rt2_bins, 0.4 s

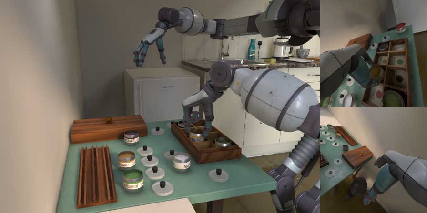R 659 -417 1053, 1 0 -100, 94 34 1, 119, tips 21 -14 152, 30 130 154, 6 130 155. L 600 34 852, 0 0 -100, -58 82 0, 30, tips 21 -22 153, 22 -91 155, 9 -55 78. Base. Camera 940 857 1196, -23 -93 -28, -97 25 -1

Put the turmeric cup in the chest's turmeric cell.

0 128 128 128 128 128 128 0 128 128 128 128 128 128 128 128 128 128 128 122 128 128 128 184 128 135 129 127 121 129 128 128 128 128 128 128
